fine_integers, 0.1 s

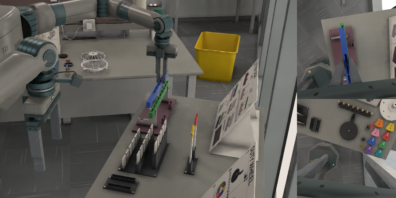R 362 -380 334, 0 0 -100, 0 -100 0, 128. L 605 432 173, 1 0 -100, 99 -16 1, 16. Base. Camera 682 -1197 921, -7 88 -46, 100 9 2
36225,-38035,33377,-31415,4,29,12800,60546,43223,17269,23953,20295,152,1572,0,0,0

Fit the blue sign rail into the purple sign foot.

36231,-38065,33350,-31423,5,37,12800,56170,45174,14388,23982,20318,-10,16,6,-3,3
